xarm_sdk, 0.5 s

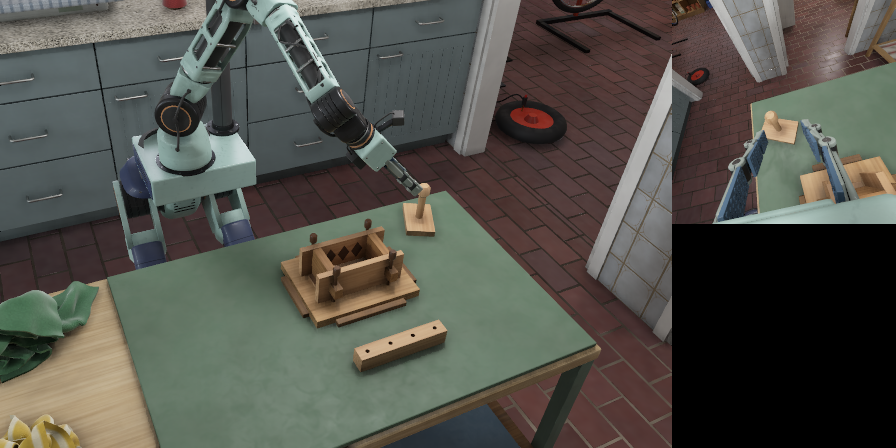R 466 377 181, 0 67 -74, 100 -1 0, 61. Base. Camera 1457 -332 1017, -68 37 -63, 44 90 6
arm.set_servo_cartesian([465.8, 377.0, 180.8, -179.7, -42.4, 89.2])
arm.set_gripper_position(373)
base.move(0.0, 0.0, 0.0)

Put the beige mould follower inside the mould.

arm.set_servo_cartesian([436.9, 434.3, 161.2, -179.4, -42.1, 95.8])
base.move(0.0, 0.1, 0.0)
